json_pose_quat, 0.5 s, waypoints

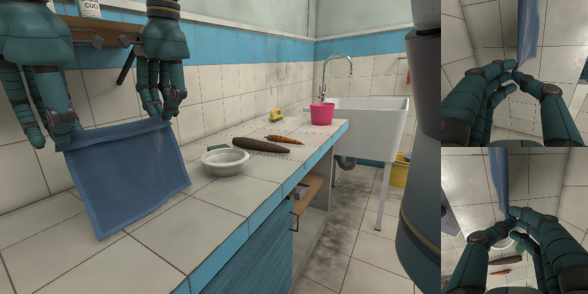R 455 606 257, 10 16 -98, 74 65 18, 1, tips 0 -13 231, 37 -3 231, 0 17 236, -37 -3 230. L 269 803 254, 20 13 -97, -72 -65 -23, 1, tips 0 10 229, 37 -7 231, 0 -20 236, -37 -5 231. Camera -220 506 343, 95 -8 -31, -11 -99 -8
{"right": {"position": [0.455, 0.606, 0.257], "rotation": [0.012, 0.406, 0.909, 0.092], "gripper": 0.001, "thumb": [0.000, -0.013, 0.231], "index": [0.037, -0.003, 0.231], "middle": [0.000, 0.017, 0.236], "ring": [-0.037, -0.003, 0.230]}, "left": {"position": [0.269, 0.803, 0.254], "rotation": [0.099, -0.906, 0.406, -0.065], "gripper": 0.001, "thumb": [0.000, 0.010, 0.229], "index": [0.037, -0.007, 0.231], "middle": [0.000, -0.020, 0.236], "ring": [-0.037, -0.005, 0.231]}}

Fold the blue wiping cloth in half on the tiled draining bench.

{"right": {"position": [0.457, 0.607, 0.294], "rotation": [0.019, 0.419, 0.903, 0.091], "gripper": 0.000, "thumb": [0.000, 0.004, 0.222], "index": [0.037, -0.004, 0.230], "middle": [0.000, 0.000, 0.230]}, "left": {"position": [0.276, 0.810, 0.291], "rotation": [0.113, -0.898, 0.418, -0.077], "gripper": 0.000, "thumb": [0.000, -0.003, 0.223], "index": [0.037, -0.003, 0.231], "middle": [0.000, -0.003, 0.230], "ring": [-0.037, -0.004, 0.231]}}
